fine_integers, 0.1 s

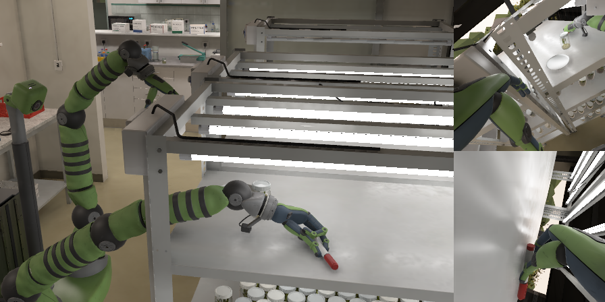R 948 -294 10, 70 -57 -43, 63 78 0, 9, tips 15 21 147, 16 54 143, 6 37 77. L 395 197 174, 0 0 -100, -100 0 0, 118, tips 15 27 141, 23 -110 144, 6 -110 144. Camera 916 -1443 688, -17 92 -35, 98 18 0
94844,-29422,1020,6811,19217,-4350,902,1479,2108,14654,1569,5350,14302,603,3669,7665,39518,19713,17408,22197,-22215,-12,11810,1513,2749,14093,2313,-11018,14383,610,-11028,14370

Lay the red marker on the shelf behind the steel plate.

94882,-29479,1762,6977,19092,-4053,0,1515,2978,14654,1653,4455,13972,704,3668,7282,39539,19721,17403,22205,-22218,6,11810,1513,2749,14093,2313,-11018,14383,610,-11028,14370
